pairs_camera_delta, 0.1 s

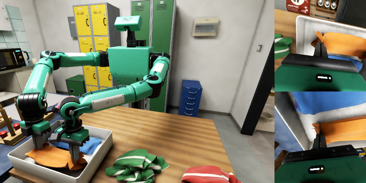R -439 245 579, -3 97 24, 96 10 -26, 3. L -251 263 524, -4 97 23, -96 -10 26, 3. Base. Camera 516, 0 -93 -38

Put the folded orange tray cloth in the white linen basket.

R: position x=-1 y=+4 z=+2 rotation rx=-0.1 ry=+0.0 rz=+0.1 grip=+1 | L: position x=+1 y=+3 z=+1 grip=-2 | base forward=+0 left=+0 turn_left=+0.0
